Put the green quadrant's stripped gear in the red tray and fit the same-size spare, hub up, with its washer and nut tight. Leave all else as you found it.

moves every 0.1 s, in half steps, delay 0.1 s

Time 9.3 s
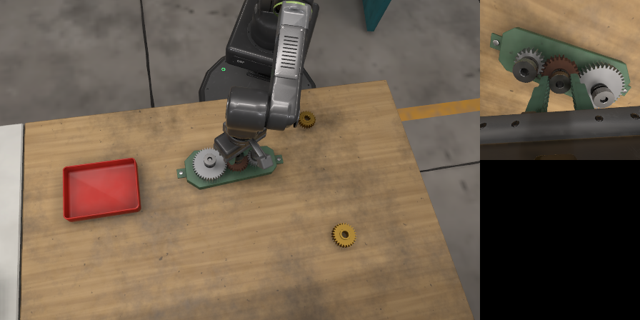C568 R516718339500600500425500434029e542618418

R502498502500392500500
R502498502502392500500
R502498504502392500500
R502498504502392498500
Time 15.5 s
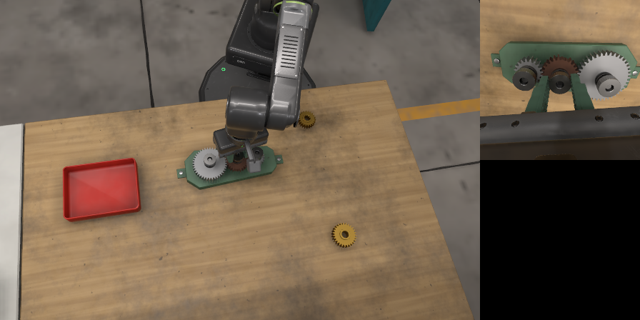C568 R516718339500600500408500462029e542618418

R500498502500392500500
R500498502500390500500
R500498502500388498500
R500498502500388498500
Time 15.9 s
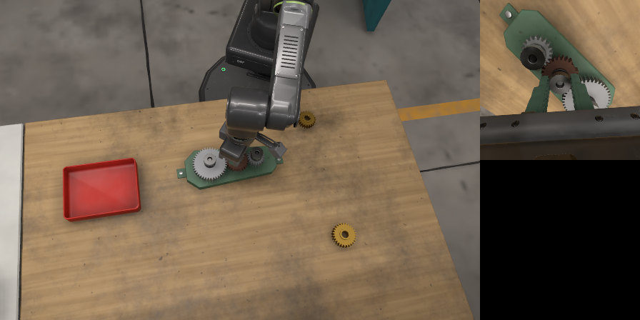C568 R515718339499600500462500408029e542618418

R500498504500388500500
R500498504500388500500
R500498504502388500500
R500498504502388500500
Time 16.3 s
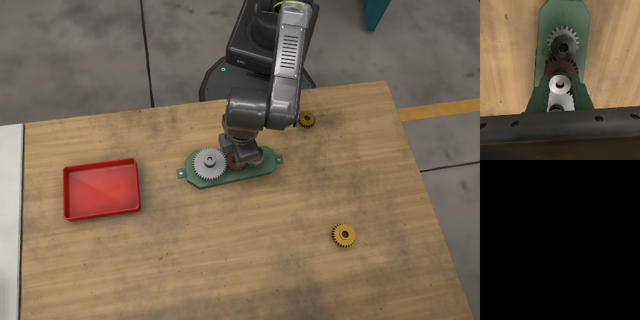C568 R516718339500600500543500410029e542618418

R500498504502388500500
R500498504502390500500
R500498504502390500500
R500498506500388500500
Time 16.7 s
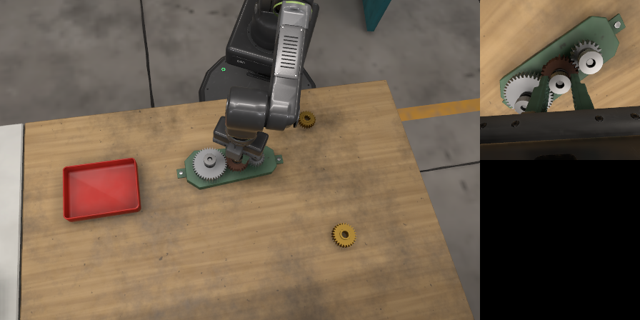C568 R516718339500600500595500470029e542618418

R500498506500388500500
R500498506502388500500
R500498506502388500500
R498498504502388500500
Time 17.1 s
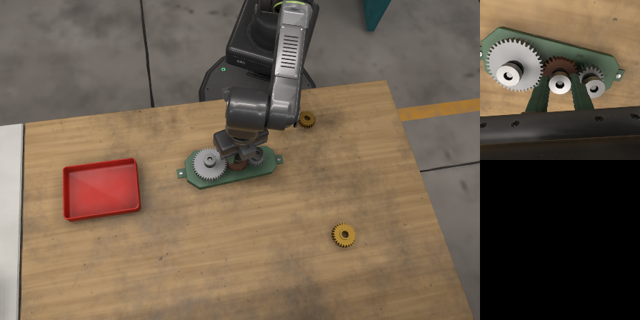C568 R516718339500600500586500550029e542618418

R498498504500388500500
R498498504500388500500
R498498504502388500500
R498498504500388500500
